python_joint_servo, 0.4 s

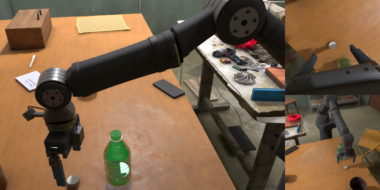R joints -76 64 42 0 74 -165, 206 719 77, 0 0 -100, 87 -50 0, 110. Camera -330 754 606, 77 -34 -54, -41 -91 0
arm.servo_j([-1.318, 1.120, 0.726, -0.001, 1.293, -2.871])
arm.gripper.move(0.110)

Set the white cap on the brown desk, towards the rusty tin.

arm.servo_j([-1.318, 1.084, 0.695, -0.001, 1.362, -2.872])
